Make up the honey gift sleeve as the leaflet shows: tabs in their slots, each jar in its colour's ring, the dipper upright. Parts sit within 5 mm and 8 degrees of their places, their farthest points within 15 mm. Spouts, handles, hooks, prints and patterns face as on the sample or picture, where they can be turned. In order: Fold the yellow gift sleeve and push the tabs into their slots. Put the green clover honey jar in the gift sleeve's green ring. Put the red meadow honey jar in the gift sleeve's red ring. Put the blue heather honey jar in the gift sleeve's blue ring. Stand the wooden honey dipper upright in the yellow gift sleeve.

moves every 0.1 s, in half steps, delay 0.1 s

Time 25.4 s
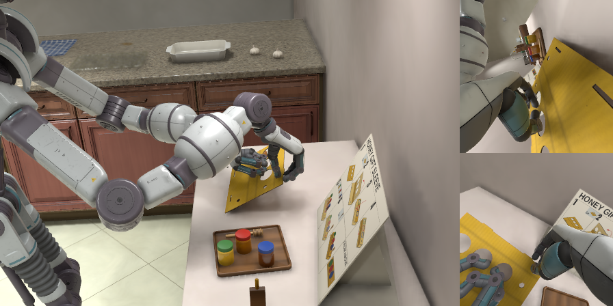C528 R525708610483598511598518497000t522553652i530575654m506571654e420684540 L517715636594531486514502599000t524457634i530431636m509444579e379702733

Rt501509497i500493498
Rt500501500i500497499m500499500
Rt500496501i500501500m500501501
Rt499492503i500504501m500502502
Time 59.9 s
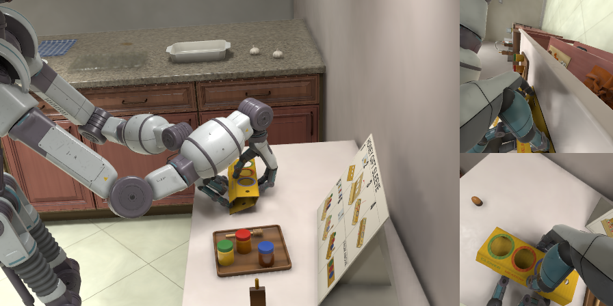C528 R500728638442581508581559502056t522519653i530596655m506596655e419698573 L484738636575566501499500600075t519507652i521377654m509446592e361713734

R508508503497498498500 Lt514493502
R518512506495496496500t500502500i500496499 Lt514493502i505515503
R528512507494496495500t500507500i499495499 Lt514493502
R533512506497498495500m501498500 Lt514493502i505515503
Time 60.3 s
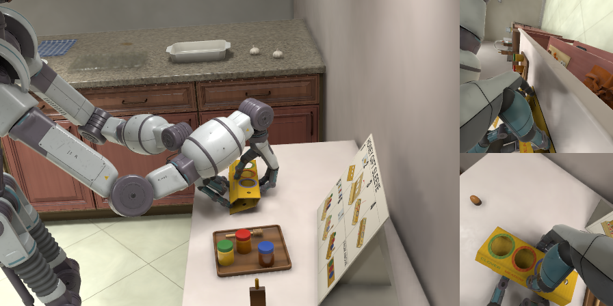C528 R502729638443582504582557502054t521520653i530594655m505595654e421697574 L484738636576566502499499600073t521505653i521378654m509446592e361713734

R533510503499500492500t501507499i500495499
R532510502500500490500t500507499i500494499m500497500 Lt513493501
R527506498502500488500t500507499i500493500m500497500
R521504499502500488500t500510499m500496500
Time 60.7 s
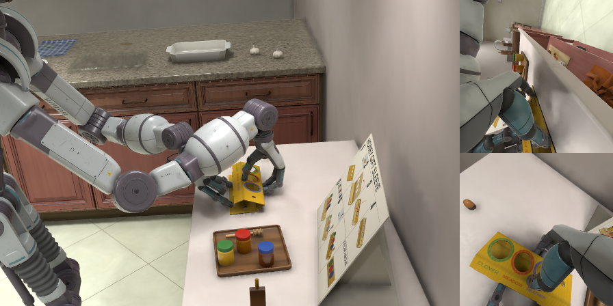C528 R508731639447585504585553502053t521521653i530593654m506594655e422696575 L484738637576566502499499600069t522504653i522383655m509446592e361713734

R514504498502500488500t501512498i500493499m500496499 Lt512494501i504509502
R507510501500500490500t500511498i500496499 Lt512495501
Rt500511498i500497499m500499499 Li504508502
Rt500511499m500499500 Lt512495501
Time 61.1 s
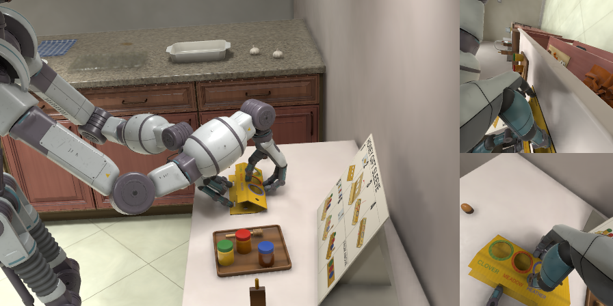C528 R509730639452588504588547502043t522524653i530585653m506590654e421697573 L484738637576565502499499600069t522504653i522383655m509446592e361713734

Rt501512499i500498500m500499500 Li505507502
Rt501513498i500498500m500499500 Li504506501
Rt501513498 Lt511496501
R506504499500500500500t501514497i500498499m500499499 L504504501500500500500i504505501
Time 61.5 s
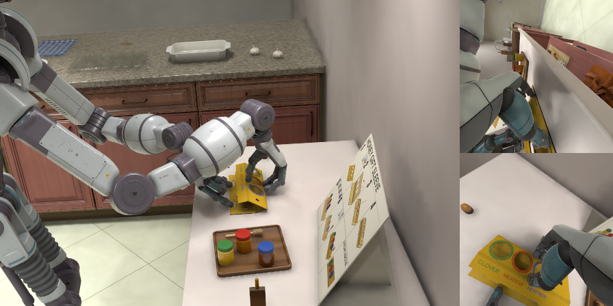C528 R509730639452588504588548502040t522526653i530583653m506589654e421697573 L484738637576565502499499600069t522503653i522382655m509446592e361713734

Rt501514497i500498499 Li504505501
Rt501515497m500499500 Li503504501
Rt501514497i500498500m500499500 Lt507498500i501500500
Rt501513497 Lt506499500i500497500
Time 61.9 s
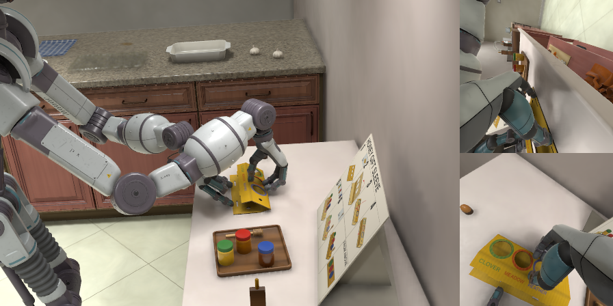C528 R510730639452588504588548502033t522531652i530581652m506588653e421696574 L485737637576565502499498600064t526501654i525387656m509446592e361713734

Ri500498500m500499500 Lt505500500i497494499
R502510501t500512497i500498499m500499500 L500516500498498503500t504501500
Rt500509498i500498499m500499500 L500526503499498504500t498502500i497497499
R499512502t501509498i500497500m500499500 L499530504t498502500i499498499
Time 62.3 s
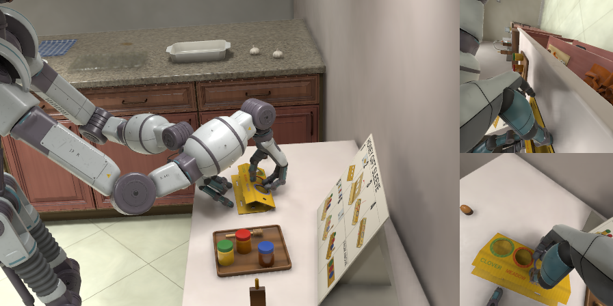C528 R510730639453588504588547502025t522537651i530578652m506587653e421696574 L484738637576565503498498600068t524502654i522381655m509446592e361713733

R500512500t501507498i500500501 Lt500502499
R500512500500500500500t500503499i500502500m500501500
Rt500499500i500504500m500502500 Lt504503499
Rt500495501i500506501m500504501
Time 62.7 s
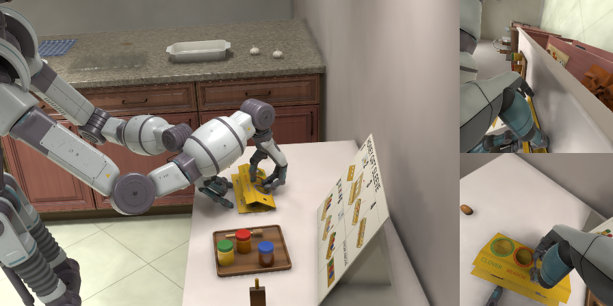C528 R510730639453588504588547502025t522538651i530579652m506587653e421697573 L484739637575566503498498600070t519503653i519380654m509446592e360713734

R502508501500498500500t500494501i500507502 L503514502i504500501
R509502505498490499500t499493502i500508502 L503502502t506502501
R515494510500486497500t499493502i500508502m500501501 L505492504t507502501i505500501
R518488509501488496500t499494502 L506484502500496503500
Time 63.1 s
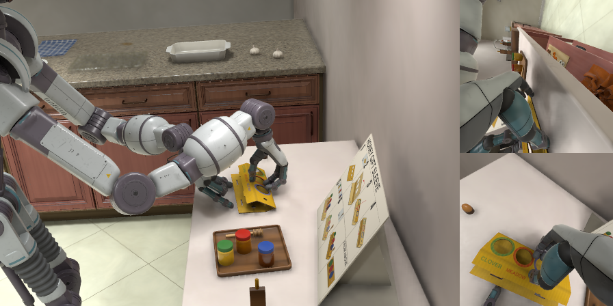C528 R511730640454589502589546506037t522530652i530586654m506589654e422696574 L484739637575566502498499600072t522505653i522379655m509446592e361713734

R516486505501494496500t500496501i500503501 L511480499499492502500
R512492502501498496500 L520482488499490502500t498498500i499501500
R507496501501500496500 L531490484499488502500t496492501i498507501m500500498
L543500491t496499500i498500500m499500500
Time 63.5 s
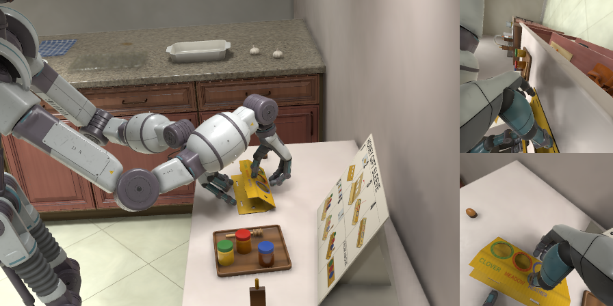C528 R514727640457590501590543509043t521526653i530589655m506589654e423694574 L488735636574567507492499600069t523503654i523381655m509446592e364714729

R503502500 L545508498i499498499
R502504501500502497500 L539512505
R502502501501500496500 L526516503
R502504501t501502499 L513522500
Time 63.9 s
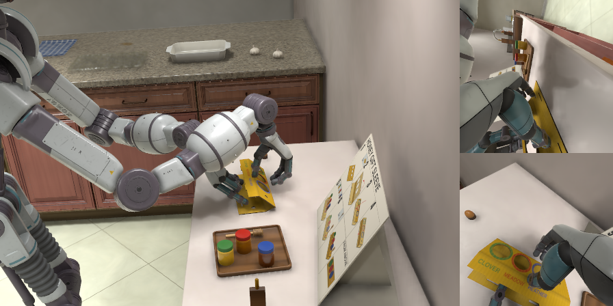C528 R515726640458591501591541509045t521524654i530589655m506589654e423694574 L496736636574567508490499600071t521504654i522380654m508446592e368712726

R503502500t501503499 L504528498
R509500502500500497500t501504499 L500530500
R514498501499502494500t501504500 L500534503
R523496503500500490500t501504500 L503538502
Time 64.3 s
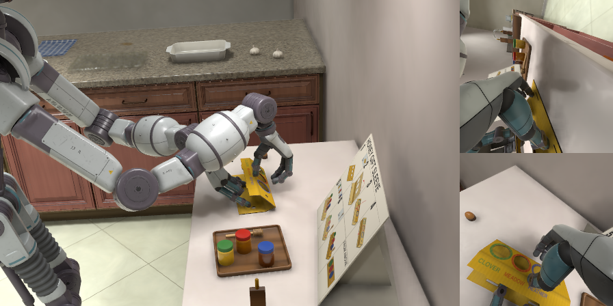C528 R516725641461592501592539509044t521525653i530589655m506589654e424693574 L496739636575566507490500600072t517505653i518380654m508446592e368712726

R534494502503500487500t501504500 L503540502t506499500
R549490503502500484500 Lt508499500i504500501
R556492504502500481500 Lt511498501i505501501
R559496506502500478500 Lt513498501i506501501
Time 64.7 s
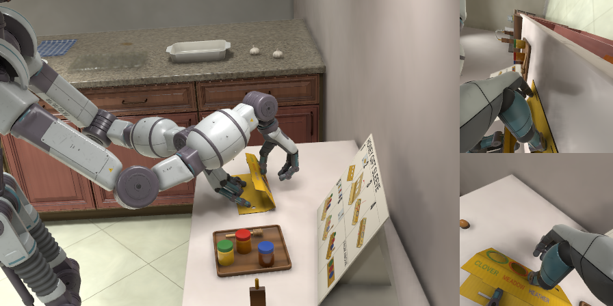C528 R524723641470595502595530509040t522529653i530589655m506589654e425692575 L496739636576565506490502599072t513506652i518380654m508446592e367713726

R557506505502500478500t500499500 Lt515497502
R552520505503500480500t499498500 Lt516497502i507501502
R543536504503500480500 Lt518497502i508501502
R529550502502500481500 Lt519496502
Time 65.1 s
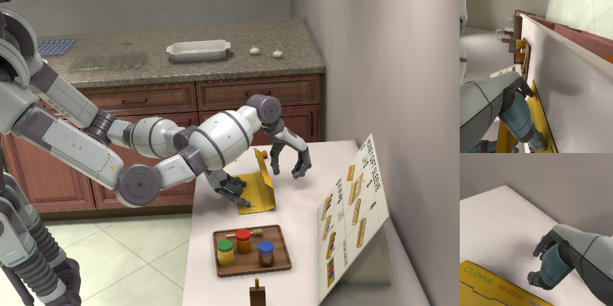C528 R533726643483598504598516510042t521527653i530589655m506589654e425692575 L496739636576565506490502600072t514505652i518380655m508446592e367713726

R517552498501500483500 Lt521496502i509501501
R504542498502500484500 Lt522496502
R490532497503500487500 Lt523495502i510501501
R480522497502500491500 Lt524495501i511501501
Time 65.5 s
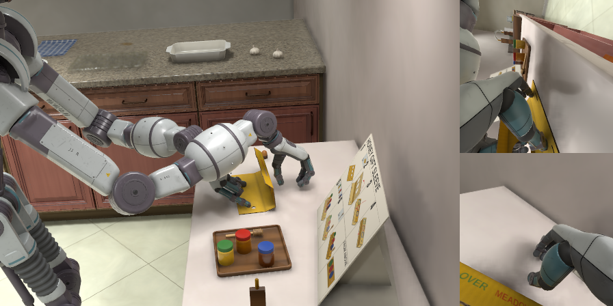C528 R534735642494600504599506510042t521527653i530589655m506589654e419698573 L496739635576565507491501600072t516506653i519380654m508446592e367713726

R478514498501500496500 Lt524495501
R488508498 L503540502t525494501
Li510501502
R504504498500500500500 Lt525494501i511502502
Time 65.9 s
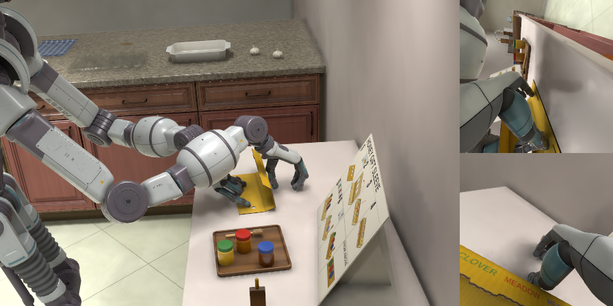C528 R530736642496600505599504510042t521527653i530589655m506589654e416701570 L497739636576565507491500600072t518505653i520379654m508446592e368712726

hold
Lt526493501
hold
Rt501499500 Lt526493501
R500508500501500496500t501499501 Lt526492500
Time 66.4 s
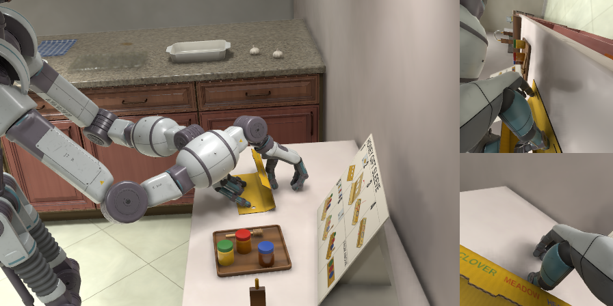C528 R530736642496600505599504510042t521527653i530589655m506589654e416701570 L497738636576564507491500600072t519505653i521379655m508446592e368712726

R493510499501500493500 Lt527492500
R488510498
R491504498t500498500 Lt527492500
R493500499500500503500t500496500
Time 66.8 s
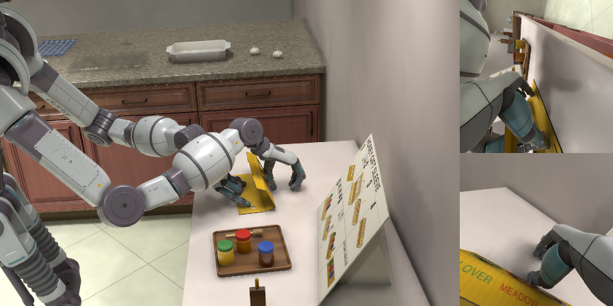C528 R528737642499600505600500510040t522529653i530589655m506589654e413703568 L497738636576564507491500600072t520505653i521379655m508446592e368712726

R494496501499500507500e507494495 Lt528491501i510503502
R494492501498500512500t499493500 Li510503501
R491490498499500514500t499492501
R487492497499500517500t499490501
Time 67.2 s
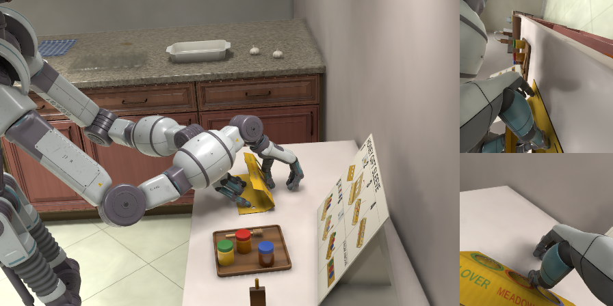C528 R526735642493600504599507510036t522533652i530589655m506589654e415702568 L497738636576564507491500600072t521505653i522379654m508446592e368712726

R483496499499500520500t499488501 Lt528490500
R478502498498500522500t498486501 Li509504502
R476506499498498522500t498483502
R474510497497498520500t498480503
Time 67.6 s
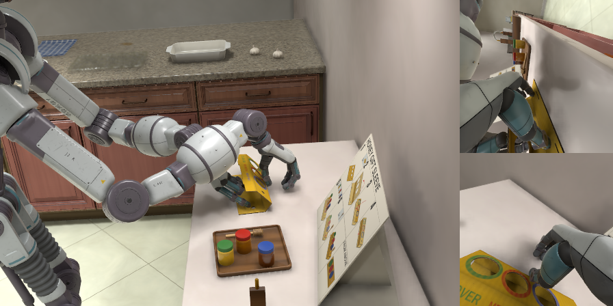C528 R521734641480598503598519509033t522536651i530589655m506589654e417700570 L496738635576565507491499600074t522505653i523377654m508446592e368712726

R477512500498498519500t498478503 Li508507502
R482516501499500514500t498476503 Lt526489500i507508502
R484520500500500510500t498475502 Li506508502
R488522498t499475502 Lt524488500m501499501
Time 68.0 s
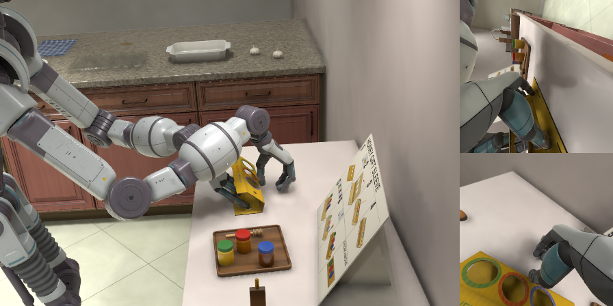C528 R518733641471596503595528509038t521531653i530589655m506589654e418698571 L496738635576565509490498599074t523506653i523377654m508446592e368713725

Rt499477501 Lt524488501i505509503
Rt499481501
Lt524488501i505510503
R499512502t499486500 Lt523487501
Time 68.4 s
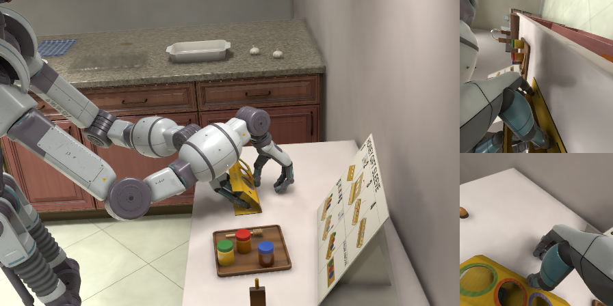C528 R517734641470595503595529509047t521522654i530589655m506589654e418699571 L496738635576565509490497599074t523506653i522378655m509445593e368713725

R504512501 Lt506492502i501507502m500500499
R518510499t499488500 Lt501489502i500511502m500501496
R531506499499500502500t499489500 L508542509t500484502i500516502
R540502501t498493500 L513528510t503477502i503522503m500500496
R543490504499500507500t499503500i500498500m500498500 L513518510t505476502i504523503m500500496
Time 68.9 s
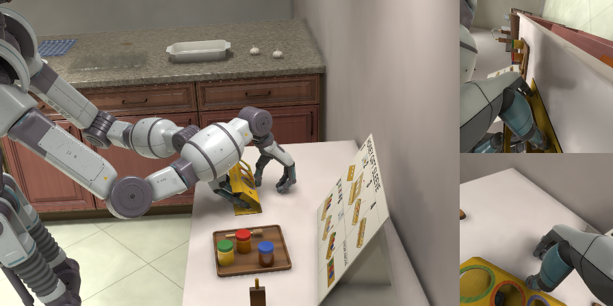C528 R520734640470595503595530509052t522517654i530589655m506589654e421697573 L495739635575565509489499599071t516505653i518380654m509446590e367713725

R539474505498500512500t500506500 L511512506t505480502i504517502m500500496
R529456502500500516500t500507499 L505506507t506494501i503510501m500500496e502494501
R512450502500500516500t500507499 L501502506t506501500i503504500m500500496
R500450500502502517500t500506500 L499496504t504505499i501500499m500500496
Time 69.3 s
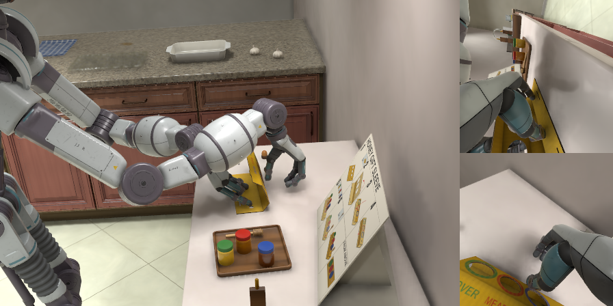C528 R527727641462592503592538509045t521523653i530587655m506587654e429688579 L498738636575566508490499600048t518488655i521392656m509446585e369712725

R493450499502502517500t500505500 L499492502t503505499i501497499m500500496
R493464499502502514500t500502500i500498500 L493488499t501510500i500492500m500499498
R496484499t501509499i500493499m500497500 L480490497502498501500t500509499i499491499m499500512
Rt500501500i500499500m500501500 L463490491506494505500t500510499i500491499
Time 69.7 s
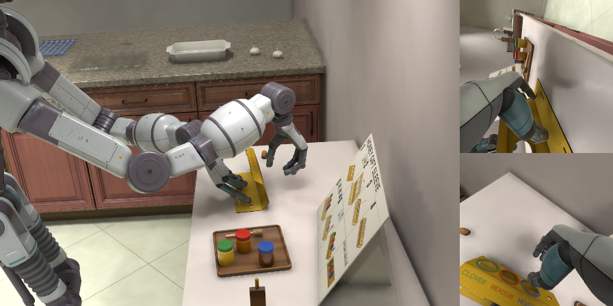C528 R526717641454589505588546508039t521528653i530586655m506587654e432683581 L497735636574567508490499600060t521496654i522387656m509445581e369712726

Ri500502500m500501500 L448492485514486508500i500494499m500501509
L445494479520482511500m500499502
L451502479525482510500t500502500
L467504484522486507500
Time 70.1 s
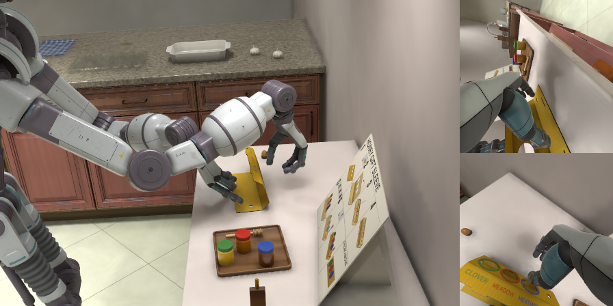C528 R526716641453588504588546508038t522529653i530586654m506588654e432683581 L487732634570569521482489598070t521504653i522380655m508446592e366715720

hold
L496506499
R499508502
hold
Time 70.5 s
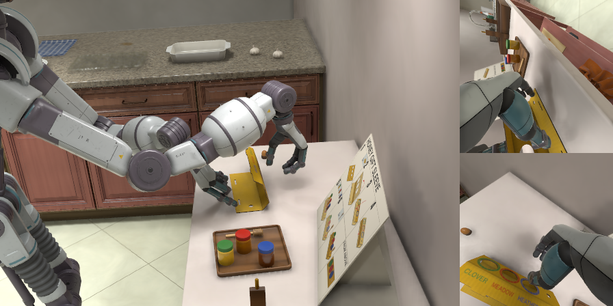C528 R526717641453588504588546508038t522529653i530587654m506588654e432683581 L485733633567568529478481596072t521504653i522380655m508445592e367716717

hold
hold
R498508499 L498506499
hold
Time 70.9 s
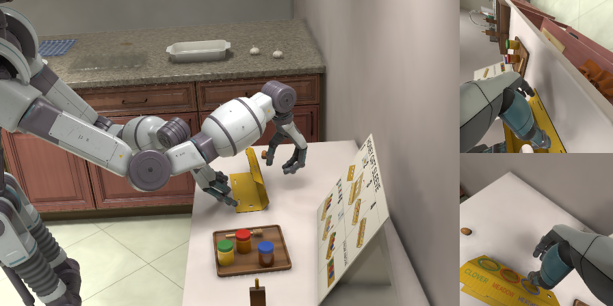C528 R526717641453588504588546508038t522529653i530587654m506588654e432683581 L484733633567568529478481596072t521504653i522380655m508445592e367716717

R498508499 L497506500
hold
hold
hold
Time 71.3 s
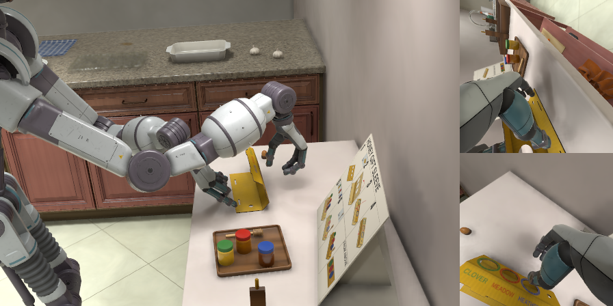C528 R526718641453588504588546508038t522529653i530587654m506588654e432683581 L484733633567568529478481596072t521504653i522380655m508445592e367716717

R493508512500502500500 L502504514
R485512522500502497500 L504504524503502500500
R484518520501502496500 L504506521507502501500
R491518508499500494500 L501506506510502500500
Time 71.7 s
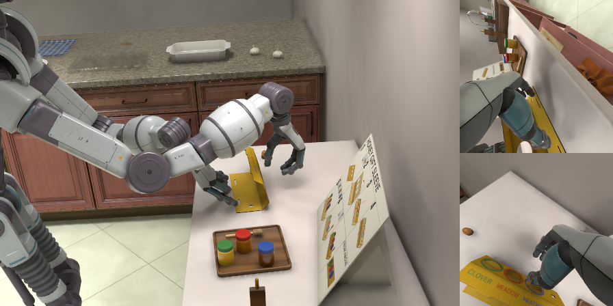C528 R523719644455589505589545507038t522529653i530587654m506588654e430686581 L485733636567567530478479595072t521504653i522380655m508445592e367715720

R494520498501500493500 L499512494514500501500
R491520495501500493500 L499514492517500501500
R487520497501500493500 L499514494516500502500
R487514500 L500516500512500502500
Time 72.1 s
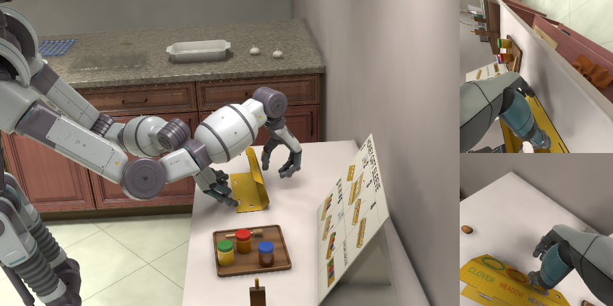C528 R522723643459591505591540507038t522529653i530587654m506588654e427690579 L485734635568564536479471593070t521504653i518383655m508445592e369714718

R483510499 L503514502509498502500i504496500
R477508497500500503500
R471510498499500507500 L503516502i505495500
R470514496500500510500
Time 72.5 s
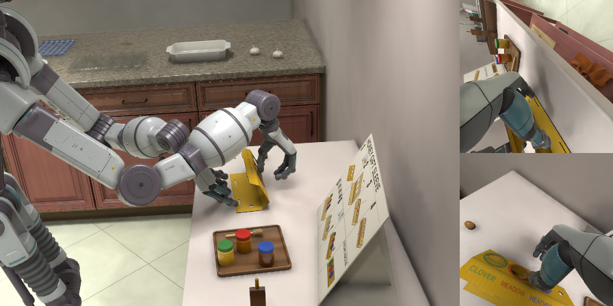C528 R517724643459591505591541507038t522529653i530587654m506588654e424693577 L484734635568563537478469593070t521504653i518383655m508445592e369714717

R468518498500500510500 Li506494499
R471520498500500510500e492510488 Li507493499
R474520497500500510500
R482520496499500507500 Li508493500
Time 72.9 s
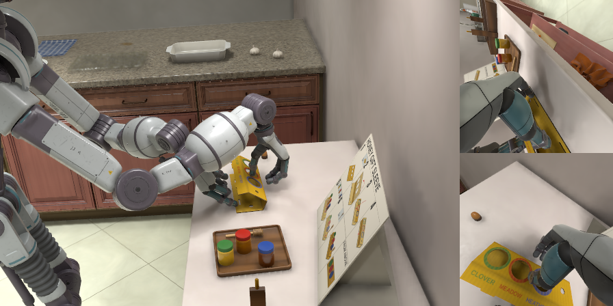C528 R510728643453588505588547507037t522530653i530587654m506588654e422695575 L484734635568563536478470593070t521504653i519382654m508445592e369714717

R491518498499500507500t500498500
R498518499499500507500 Li509492499
R503512500t500498501
R503508500500500503500 L503518502506500505500i509492499
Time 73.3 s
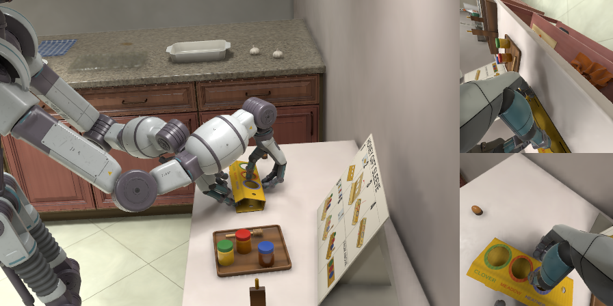C528 R509730643449586504586550507039t521528653i530587654m506588654e422696576 L485734635568563536478470593071t521504653i520382655m508445592e369714717

Li509492499
hold
L502518501i509492499
R500500497 L505518504508506506500i509491499
R495500496500500497500 L511516506508518512500
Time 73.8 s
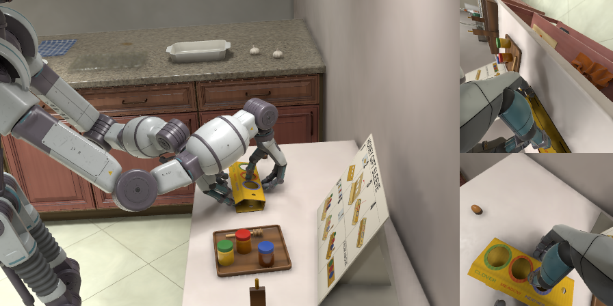C528 R509731643449586504586551507039t521528654i530587654m506588654e422696576 L485733635569563536478471593071t521504653i521381654m508445592e369714718

R494500498 L513520510503524512500i509491499
R496502499500498503500t500500499 L511528512490520510500e499490530
R497502500500500503500 L507532513481514505500i509491499e482502529
R497502500501500496500t500501499 L506532512483512505500e482502526
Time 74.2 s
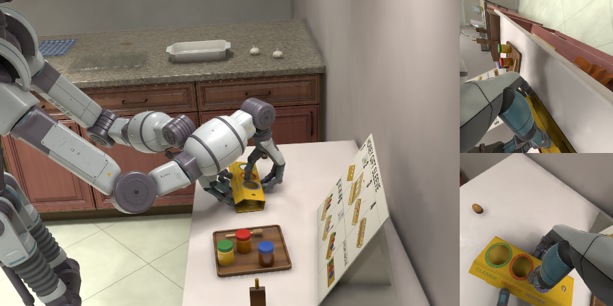C528 R507731642448585504585551508039t521528653i530587654m506588654e421696575 L487734637570568522491477597071t521504653i521381655m508445593e369712725

R496502499502500488500t500501500 L505528509489510504500
R494502498502500484500m500499500 L504526508493506502500
R490504497501500483500m500498500 L502526507496502502500i508497500
R486504499501500483500m500497500 L499526504496502502500i507499500
